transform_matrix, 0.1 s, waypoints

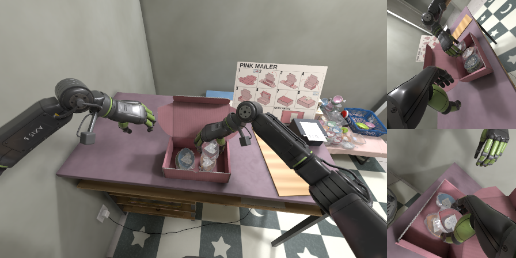R 501 -30 899, 0 3 -100, 4 100 3, 57, tips 16 7 124, 21 79 125, 4 79 125, -13 80 122, -27 75 109. L 491 216 1012, 33 9 -94, -27 96 0, 50, tips 15 -14 124, 21 -79 126, 4 -79 125, -13 -80 122, -28 -82 109. Base. Head 3 46. Camera 95 14 1430, 70 3 -71, 5 -100 1
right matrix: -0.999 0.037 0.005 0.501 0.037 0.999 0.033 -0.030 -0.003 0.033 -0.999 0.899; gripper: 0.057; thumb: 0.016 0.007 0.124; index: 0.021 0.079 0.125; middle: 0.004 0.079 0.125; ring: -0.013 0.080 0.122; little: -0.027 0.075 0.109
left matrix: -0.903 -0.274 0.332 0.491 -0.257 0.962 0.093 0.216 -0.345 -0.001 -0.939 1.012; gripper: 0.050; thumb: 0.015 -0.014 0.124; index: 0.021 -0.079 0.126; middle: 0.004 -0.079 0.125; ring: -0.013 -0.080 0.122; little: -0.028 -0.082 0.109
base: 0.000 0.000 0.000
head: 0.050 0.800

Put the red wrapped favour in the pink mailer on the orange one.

right matrix: -0.999 0.038 0.004 0.501 0.038 0.999 0.032 -0.030 -0.003 0.032 -0.999 0.869; gripper: 0.042; thumb: 0.015 0.020 0.124; index: 0.021 0.072 0.125; middle: 0.004 0.074 0.124; ring: -0.013 0.078 0.122
left matrix: -0.905 -0.269 0.329 0.491 -0.254 0.963 0.089 0.216 -0.341 -0.003 -0.940 1.012; thumb: 0.015 -0.014 0.125; index: 0.021 -0.079 0.125; middle: 0.004 -0.080 0.125; ring: -0.013 -0.079 0.122; little: -0.028 -0.083 0.109
base: 0.000 0.000 -0.001
head: 0.055 0.801
